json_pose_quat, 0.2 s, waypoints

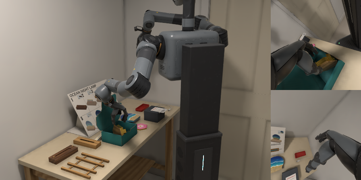R 531 100 492, 0 0 -100, 100 0 0, 96, tips 17 -13 122, 29 106 123, 6 107 125, -13 40 67. L 185 359 134, 11 5 -99, -33 95 1, 52, tips 16 -12 124, 27 -81 125, 6 -81 124, -13 -40 67. Base. Camera -1236 675 762, 92 -27 -29, -29 -96 -2
{"right": {"position": [0.531, 0.100, 0.492], "rotation": [0.000, -0.707, -0.707, 0.000], "gripper": 0.096, "thumb": [0.017, -0.013, 0.122], "index": [0.029, 0.106, 0.123], "middle": [0.006, 0.107, 0.125], "ring": [-0.013, 0.040, 0.067]}, "left": {"position": [0.185, 0.359, 0.134], "rotation": [0.056, -0.165, 0.985, 0.014], "gripper": 0.052, "thumb": [0.016, -0.012, 0.124], "index": [0.027, -0.081, 0.125], "middle": [0.006, -0.081, 0.124], "ring": [-0.013, -0.040, 0.067]}, "base": [0.000, 0.000, 0.000]}

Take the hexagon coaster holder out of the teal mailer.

{"right": {"position": [0.532, 0.100, 0.491], "ring": [-0.013, 0.040, 0.068]}, "left": {"position": [0.182, 0.365, 0.124], "rotation": [0.054, -0.161, 0.985, 0.013], "thumb": [0.016, -0.013, 0.124], "middle": [0.006, -0.081, 0.125]}}
